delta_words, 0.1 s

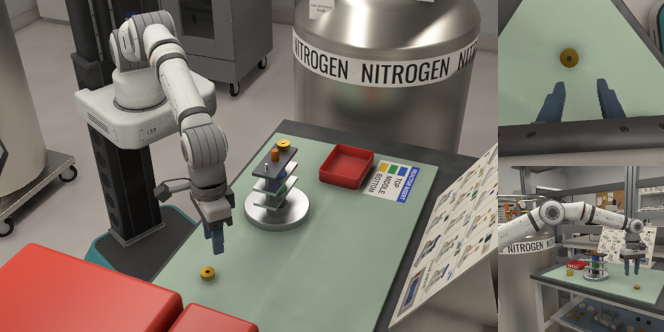R -110 812 915, -1 100 1, -39 -1 92, 40. Base. Camera 900, -3 57 82, 100 5 0

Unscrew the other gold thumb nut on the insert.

R right 9 up 20 away 13 cw 9 open 1 B500500500
